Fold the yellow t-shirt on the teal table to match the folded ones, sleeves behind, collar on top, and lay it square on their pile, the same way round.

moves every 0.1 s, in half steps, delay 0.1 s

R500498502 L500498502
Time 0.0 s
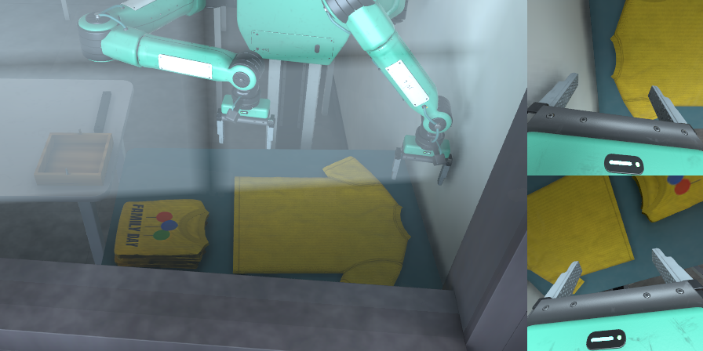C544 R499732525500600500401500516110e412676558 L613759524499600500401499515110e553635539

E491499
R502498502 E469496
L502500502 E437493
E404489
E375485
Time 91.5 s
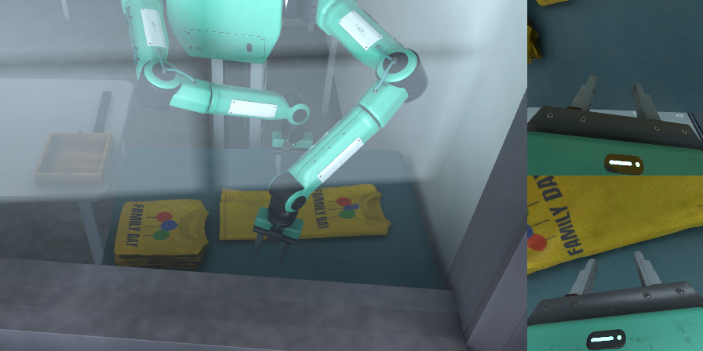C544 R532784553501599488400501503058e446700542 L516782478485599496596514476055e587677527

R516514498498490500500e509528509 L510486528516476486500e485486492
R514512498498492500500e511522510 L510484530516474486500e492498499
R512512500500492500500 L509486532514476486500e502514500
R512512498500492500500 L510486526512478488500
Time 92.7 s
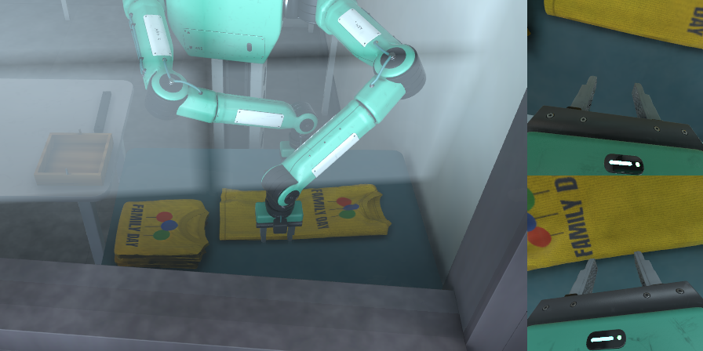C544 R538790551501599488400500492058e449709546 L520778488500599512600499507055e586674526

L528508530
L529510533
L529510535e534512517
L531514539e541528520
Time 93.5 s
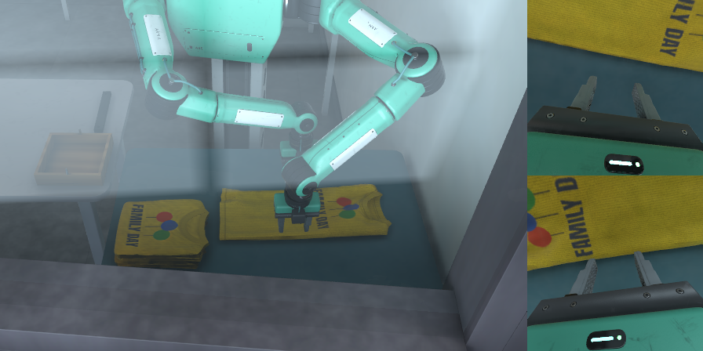C544 R538790551501599488400500492058e449709546 L533783500500599512600499507055e600678534

L525522534e529522521
L522522532e531530523
L520522529e525530520
L517520525e518520515
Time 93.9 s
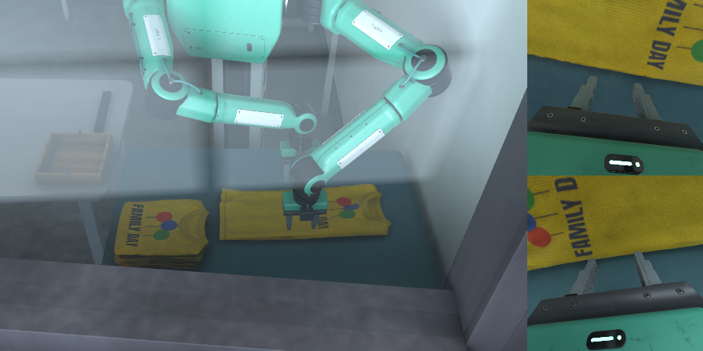C544 R538790551501599488400500492058e449709546 L538788507500599512600500507055e606682538

L513516520500500502500e511512510
L506508513
hold
hold
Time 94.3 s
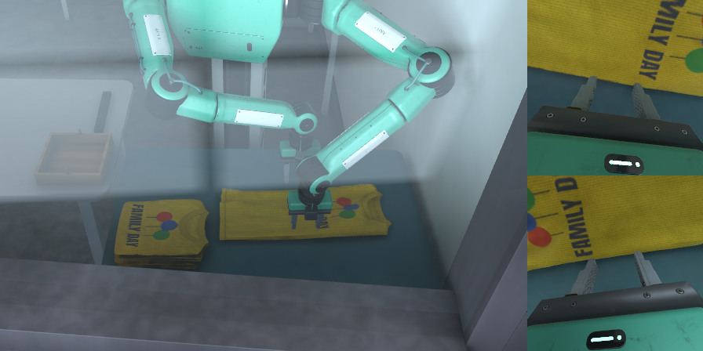C544 R538790551501599488400500492058e449709546 L541792511499599512600500507055e609684540

hold
R500506502 L498504502
R499516504 L498512502
R498524502e498534512 L500518502
R498528502e494546515 L500522500498500500500
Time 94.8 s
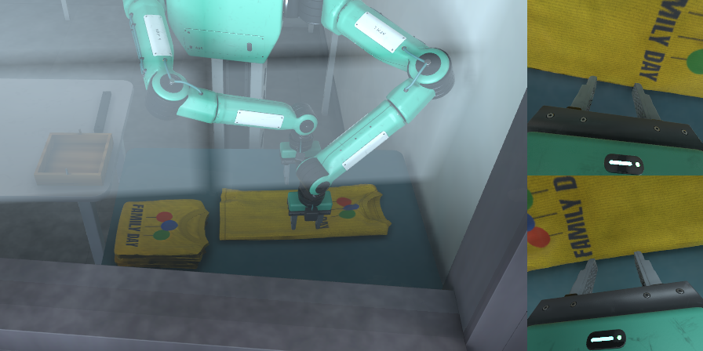C544 R538791551501599488400500492058e450710546 L541794511499599512600500507055e609685540

R498530502502502500500e496542516 L498524500
R500526502e502528512 L498524502498500500500
R500524502 L499520504
R500520502 L500516502498500500500
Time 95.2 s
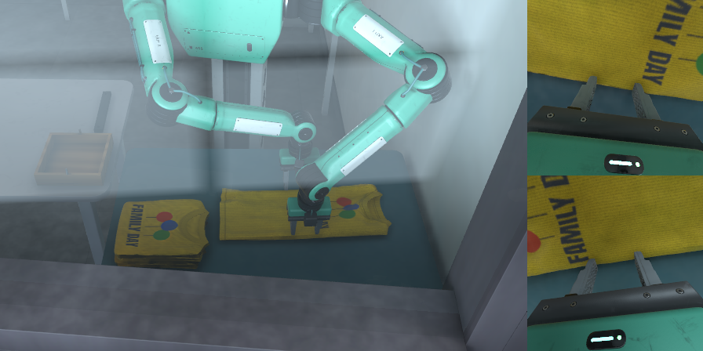C544 R538798551501599489400500493058e449717549 L541799511499599511600500507055e608688539

hold
R498502502
R498498502500498500497
R498498502500500500496
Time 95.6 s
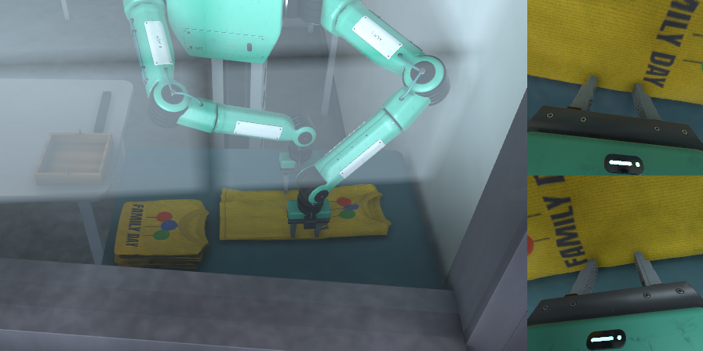C544 R538800551501599489400500492058e449719550 L541801511499599511600500507055e607689539

R500498502500500500500
hold
hold
hold
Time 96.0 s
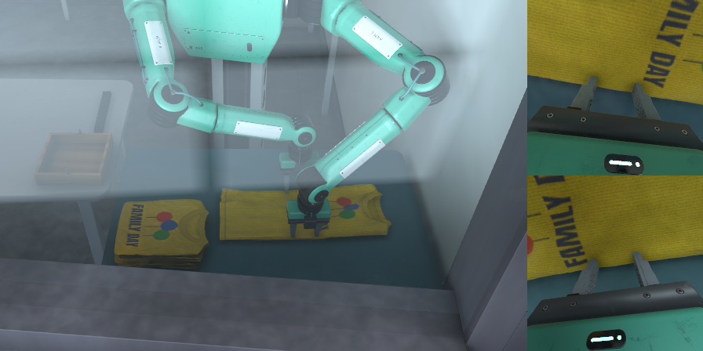C544 R538800551501599490400500492054e449719550 L541801511499599511600500507055e607689539

R498502502500500500503 L498502502
R498508502 L498508502
R498510502500500500497 L499510504
R500508502 L500508502
R500504502 L500504502
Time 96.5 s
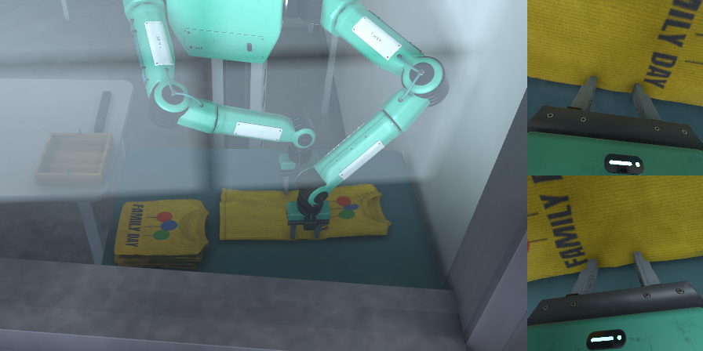C544 R538802551501599490400500492054e449720550 L541803511499599511600501507055e607690539

hold
hold
hold
R498500502500500500503
hold
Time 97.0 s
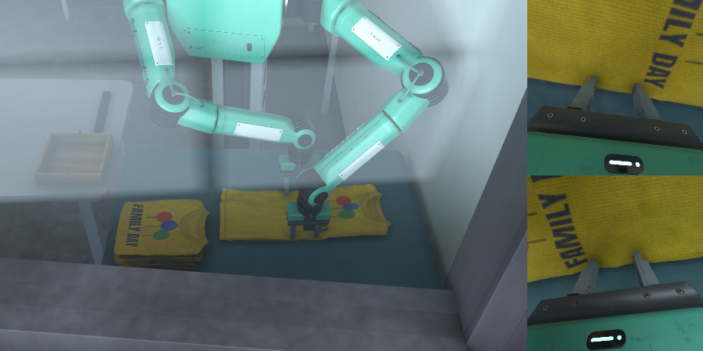C544 R538803551501599490400500492054e450720550 L541803511499599510600500507055e606690539

hold
R500500500500500498497
hold
R498502502
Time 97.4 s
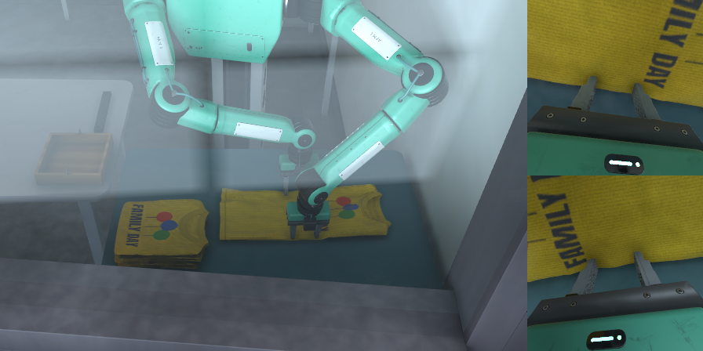C544 R538803551501599490400500492054e450720550 L541803511499599510600500507055e606690539

hold
R498504502
R500506502
R500506502500500500503
hold
